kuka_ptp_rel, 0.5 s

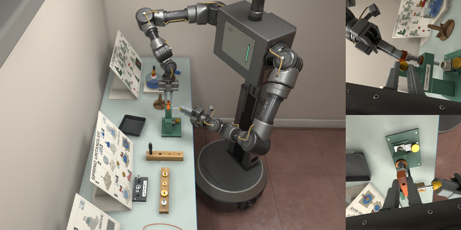R joints 84 36 -111 124 -54 -25 111, 428 -160 191, 16 27 -95, -85 52 0, 16. L joints 41 23 -115 99 41 0 -50, 386 -78 177, 39 -92 0, 0 0 -100, 17. Torso joints 855. Base. Camera 1102 979 1404, -37 -60 -71, -85 52 1

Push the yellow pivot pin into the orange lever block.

R: GRIP(0.0)
L: PTP_REL {A1 0.27, A2 -0.96, A3 0.67, A4 -1.77, A5 -0.68, A6 0.27, A7 1.20}
L: GRIP(0.0)
